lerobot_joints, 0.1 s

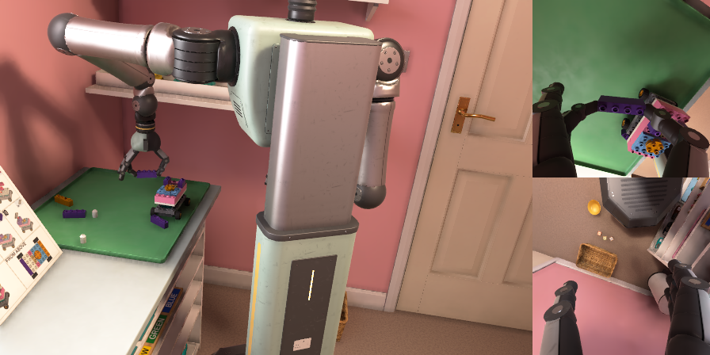R joints -13 3 -15 128 -1 -115 -74, 348 -157 92, 0 0 -100, 0 100 0, 126, tips 0 -75 145, 23 74 147, 0 74 147, -23 74 147. L joints 95 54 -123 109 -61 -6 -134, 458 308 105, 1 -1 -100, -12 -99 1, 57, tips 0 38 139, 23 -85 142, 0 -36 141, -23 -78 145. Torso joints 754. Base. Camera -959 452 716, 85 -34 -39, -33 -94 9
{"right_j1.pos": -13.5, "right_j2.pos": 3.1, "right_j3.pos": -14.7, "right_j4.pos": 128.5, "right_j5.pos": -1.1, "right_j6.pos": -114.6, "right_j7.pos": -74.0, "right_grip.pos": 100, "right_thumb_x.pos": 0.0, "right_thumb_y.pos": -75.3, "right_thumb_z.pos": 145.1, "right_index_x.pos": 23.0, "right_index_y.pos": 73.6, "right_index_z.pos": 146.7, "right_middle_x.pos": 0.0, "right_middle_y.pos": 73.6, "right_middle_z.pos": 146.7, "right_ring_x.pos": -23.0, "right_ring_y.pos": 73.6, "right_ring_z.pos": 146.7, "left_j1.pos": 95.5, "left_j2.pos": 53.7, "left_j3.pos": -123.5, "left_j4.pos": 109.1, "left_j5.pos": -60.6, "left_j6.pos": -6.3, "left_j7.pos": -134.0, "left_grip.pos": 45, "left_thumb_x.pos": 0.0, "left_thumb_y.pos": 38.1, "left_thumb_z.pos": 139.0, "left_index_x.pos": 23.0, "left_index_y.pos": -85.1, "left_index_z.pos": 141.9, "left_middle_x.pos": 0.0, "left_middle_y.pos": -36.3, "left_middle_z.pos": 140.9, "left_ring_x.pos": -23.0, "left_ring_y.pos": -78.3, "left_ring_z.pos": 144.8, "t1.pos": 754.2, "forward.pos": 0.0, "left.pos": 0.0, "turn_left.pos": 0.0}

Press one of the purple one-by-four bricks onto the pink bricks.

{"right_j1.pos": -13.4, "right_j2.pos": 3.1, "right_j3.pos": -14.7, "right_j4.pos": 128.4, "right_j5.pos": -1.1, "right_j6.pos": -114.6, "right_j7.pos": -74.0, "right_grip.pos": 100, "right_thumb_x.pos": 0.0, "right_thumb_y.pos": -75.3, "right_thumb_z.pos": 145.1, "right_index_x.pos": 23.0, "right_index_y.pos": 73.6, "right_index_z.pos": 146.8, "right_middle_x.pos": 0.0, "right_middle_y.pos": 73.6, "right_middle_z.pos": 146.8, "right_ring_x.pos": -23.0, "right_ring_y.pos": 73.6, "right_ring_z.pos": 146.8, "left_j1.pos": 98.8, "left_j2.pos": 51.5, "left_j3.pos": -121.4, "left_j4.pos": 115.4, "left_j5.pos": -65.1, "left_j6.pos": -5.5, "left_j7.pos": -133.6, "left_grip.pos": 34, "left_thumb_x.pos": 0.0, "left_thumb_y.pos": 14.8, "left_thumb_z.pos": 130.9, "left_index_x.pos": 23.0, "left_index_y.pos": -81.9, "left_index_z.pos": 143.2, "left_middle_x.pos": 0.0, "left_middle_y.pos": -0.6, "left_middle_z.pos": 127.6, "left_ring_x.pos": -23.0, "left_ring_y.pos": -78.3, "left_ring_z.pos": 144.7, "t1.pos": 754.2, "forward.pos": 0.1, "left.pos": 0.0, "turn_left.pos": 0.0}
